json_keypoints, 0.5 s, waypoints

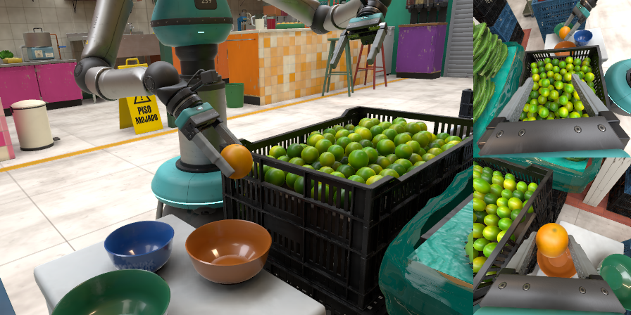R 457 -150 554, 63 35 -69, 48 -88 -1, 62. L 410 206 720, 30 -71 -64, -95 -30 -12, 80. Camera 1023 -485 783, -82 48 -31, 52 85 -5
{"right": {"points": [381.7, -191.8, 637.5, 437.6, -113.4, 554.9, 476.7, -185.7, 553.7]}, "left": {"points": [374.0, 291.3, 795.8, 362.7, 191.1, 713.8, 457.4, 220.9, 725.3]}}

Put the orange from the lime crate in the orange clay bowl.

{"right": {"points": [389.0, -208.2, 512.7, 457.8, -143.3, 428.8, 482.8, -219.2, 428.6]}, "left": {"points": [374.0, 291.5, 795.7, 362.7, 191.2, 713.7, 457.5, 221.0, 725.2]}}
